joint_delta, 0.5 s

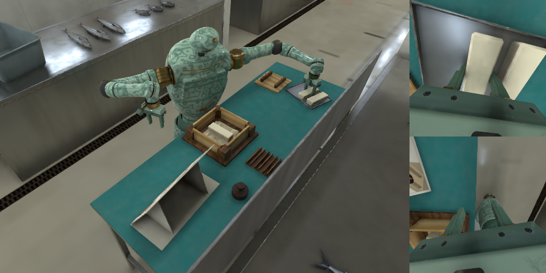R joints 153 80 -113 123 -120 133 -135, 401 -374 189, 0 0 -100, -77 -64 0, 60. L joints 100 98 -90 76 -118 100 42, 358 692 26, 1 0 -100, 99 10 1, 52. Torso joints 185. Base. Camera 1463 -587 1162, -64 29 -71, 42 91 0

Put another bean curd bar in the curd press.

L499500502500498503499495 B500500500
